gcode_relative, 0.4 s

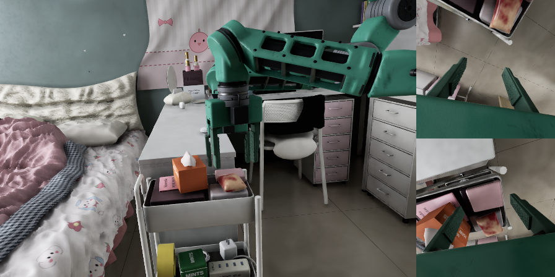R 412 -205 736, 0 0 -100, -100 0 0, 100. L 420 -10 806, 0 0 -100, -98 -18 0, 76. Base. Camera 509 582 1033, -5 -96 -28, -100 7 -7

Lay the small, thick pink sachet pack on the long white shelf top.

T1 G91 G1 X-0.4 Y0.0 Z-35.9 A0.2 B-0.3 C-0.5 S100.0
